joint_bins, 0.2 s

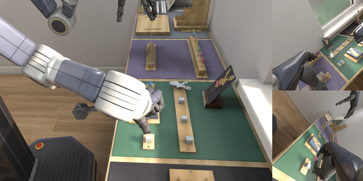R joints -6 39 55 77 12 -111 -124, 511 -285 52, 30 0 -95, 13 99 5, 5, tips 17 31 106, 19 59 107, 7 44 68, -10 41 60, -21 40 55. L joints -1 33 -14 107 18 -95 5, 511 51 208, 7 -17 -98, -92 36 -13, 96, tips 15 12 123, 21 -106 124, 4 -106 125, -13 -107 122, -28 -104 102. Torso joints 620. Camera 457 -671 475, 5 78 -63, 100 -9 -3

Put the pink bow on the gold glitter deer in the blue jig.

105 124 131 139 128 128 149 6 128 128 128 128 128 128 128 128 128 128 129 126 128 128 128 128 128 128 128 128 128 128 255 128 128 128 128 128 128 128 128 128 128 128 128 128 128 128 128
